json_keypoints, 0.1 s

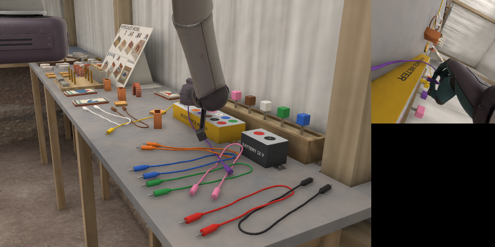R 549 84 85, 78 55 -29, -57 82 2, 0, tips 18 35 106, 19 56 108, 6 45 63, -11 43 56, -22 42 51. Base. Camera 28 -824 352, 43 85 -31, 89 -45 1
{"arm": {"points": [455.1, 18.1, 119.5, 554.8, 76.0, 84.9, 543.3, 92.5, 85.2], "thumb": [18.0, 35.4, 106.3], "index": [18.6, 56.0, 107.9], "middle": [6.4, 45.1, 62.5], "ring": [-10.5, 43.3, 56.0], "little": [-22.4, 42.3, 50.9]}, "base": [0.0, 0.0, 0.000]}

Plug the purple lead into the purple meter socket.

{"arm": {"points": [455.1, 18.3, 110.4, 554.8, 76.1, 75.7, 543.4, 92.6, 76.0], "thumb": [19.3, 44.2, 101.9], "index": [20.7, 46.0, 101.8], "middle": [6.5, 45.1, 62.6], "ring": [-10.6, 43.3, 56.0], "little": [-21.9, 42.3, 50.9]}, "base": [-0.1, 0.0, 0.000]}
